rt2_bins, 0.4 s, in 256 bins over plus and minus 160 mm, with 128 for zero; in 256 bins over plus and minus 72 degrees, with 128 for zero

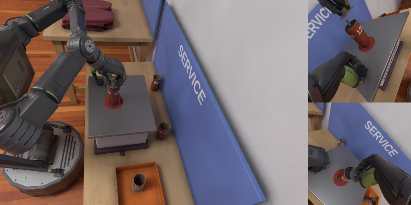R 487 -56 382, 0 1 -100, 93 36 1, 17, tips 15 31 124, 21 63 126, 3 63 125, -13 57 122, -28 59 109. L 423 73 237, -1 0 -100, -88 48 1, 29, tips 15 -22 124, 21 -68 126, 4 -64 126, -13 -59 122, -27 -61 110. Base. Camera 506 -619 957, 19 60 -77, 98 -11 16

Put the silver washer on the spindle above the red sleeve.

0 129 140 125 128 128 128 248 128 128 128 128 128 128 128 128 128 128 128 128 128 128 128 128 128 128 128 128 128 218 128 128 128 128 128 128 128 128 128 128 128 128 128 128 128 128 128 128
